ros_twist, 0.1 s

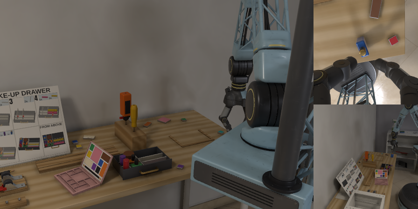R 353 -394 125, -2 -3 -100, -60 -80 4, 31, tips 0 -28 176, 30 124 157, 0 26 178, -30 124 157. Base. Camera -289 972 782, 58 -73 -36, -78 -63 3

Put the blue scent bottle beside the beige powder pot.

twist: {linear: {x: 0.030, y: 0.004, z: -0.061}, angular: {x: 0.00, y: 0.00, z: 0.00}}
gripper: {position: 0.032}
thumb: {thumb_x: 0.000, thumb_y: 0.000, thumb_z: 0.000}
index: {index_x: 0.000, index_y: 0.000, index_z: 0.000}
middle: {middle_x: 0.000, middle_y: 0.000, middle_z: 0.000}
ring: {ring_x: 0.000, ring_y: 0.000, ring_z: 0.000}
cmd_vel: {linear: {x: 0.000, y: 0.000}, angular: {z: 0.00}}
